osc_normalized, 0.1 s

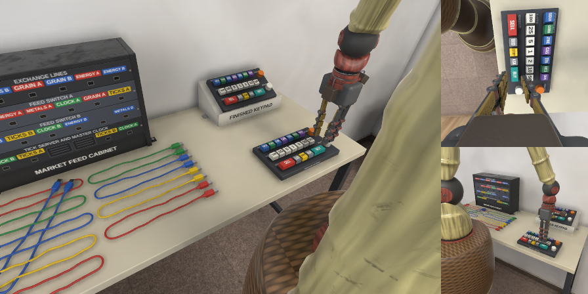R 444 -220 103, 0 0 -100, 97 23 0, 32. Base. Camera -57 274 570, 72 -24 -65, -29 -96 3

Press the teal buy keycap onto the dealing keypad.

[-0.001, 0.003, 0.123, 0.000, 0.000, 0.000, 0.52, 0.000, 0.000, 0.000]
